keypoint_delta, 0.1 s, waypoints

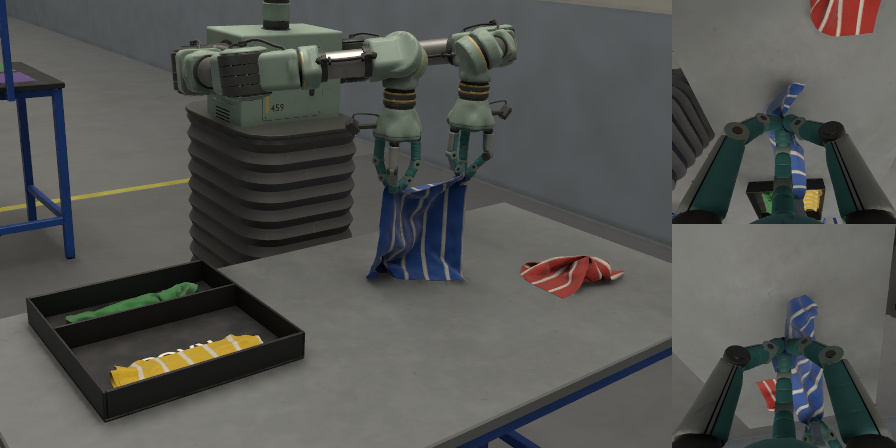R 127 434 1428, 1 100 0, 20 0 98, 2, tips 0 -8 147, 7 6 146, -8 5 147. L 279 434 1541, 0 100 0, 87 1 -49, 1, tips 0 7 146, 7 -6 146, -6 -5 147. Base. Camera 655, 1 34 94, 100 -4 0

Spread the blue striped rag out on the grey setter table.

R461461523491501474506501528t500526482i472482475m531481473 L463462526524501482476501515t500475484i472519474m530519473 B500500500
